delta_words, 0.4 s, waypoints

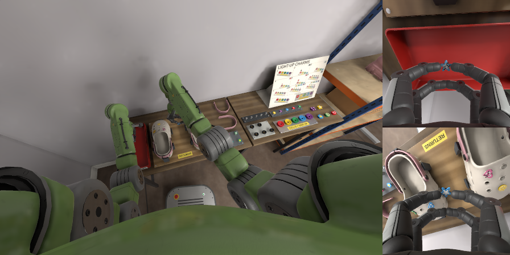R -66 626 405, 9 99 -10, -98 10 15, 16, tips 18 -16 132, 18 16 132, -18 6 130, -18 -6 130. L -371 720 345, -13 99 -2, 20 0 -98, 16, tips 19 15 132, 18 -17 132, -18 -5 129, -18 5 130. Base. Head -5 60. Camera 771, 0 87 50, 100 0 0

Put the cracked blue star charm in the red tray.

R left 99 down 9 away 8 tipnear 3 ccw 17 tipleft 4 close 15t500511494i500483491m500488492r500512492 L left 9 down 41 near 2 cw 1 close 15t500494497i500509496m500506497r500494497 B500500500 E501500
